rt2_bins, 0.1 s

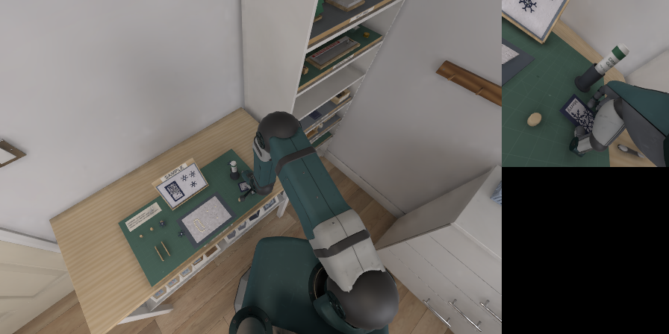R 435 316 21, 0 0 -100, 79 62 0, 28, tips 16 17 107, 16 77 108, 7 44 67. Base. Camera 5 190 971, 49 13 -86, 25 -97 0

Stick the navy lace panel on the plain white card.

0 128 128 133 128 128 128 220 128 128 128 128 128 128 128 128 128 128 128 128
